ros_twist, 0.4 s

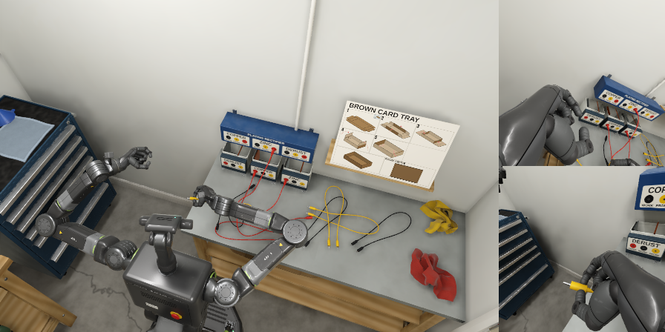R 399 82 197, -23 68 -69, 95 32 0, 2, tips 18 34 106, 19 57 107, 7 45 63, -10 43 56, -22 42 50. L 429 261 372, 31 -85 -42, -94 -34 0, 10, tips 17 -29 107, 18 -65 108, 6 -43 74, -10 -40 66, -21 -39 60. Base. Camera -314 -444 1602, 56 20 -81, 33 -94 -1

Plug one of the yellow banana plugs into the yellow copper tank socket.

right_twist: {linear: {x: 0.049, y: 0.014, z: 0.161}, angular: {x: 0.31, y: 0.08, z: -0.29}}
right_gripper: {position: 0.000}
right_thumb: {thumb_x: 0.001, thumb_y: 0.009, thumb_z: -0.003}
right_index: {index_x: 0.003, index_y: -0.002, index_z: 0.000}
right_middle: {middle_x: 0.000, middle_y: 0.000, middle_z: 0.000}
right_ring: {ring_x: 0.000, ring_y: 0.000, ring_z: 0.000}
right_little: {little_x: 0.000, little_y: 0.000, little_z: 0.000}
left_twist: {linear: {x: 0.000, y: 0.000, z: 0.000}, angular: {x: 0.00, y: 0.00, z: 0.00}}
left_gripper: {position: 0.010}
left_thumb: {thumb_x: 0.000, thumb_y: 0.000, thumb_z: 0.000}
left_index: {index_x: 0.000, index_y: 0.000, index_z: 0.000}
left_middle: {middle_x: 0.000, middle_y: 0.000, middle_z: 0.000}
left_ring: {ring_x: 0.000, ring_y: 0.000, ring_z: 0.000}
left_little: {little_x: 0.000, little_y: 0.000, little_z: 0.000}
cmd_vel: {linear: {x: 0.000, y: 0.000}, angular: {z: 0.000}}
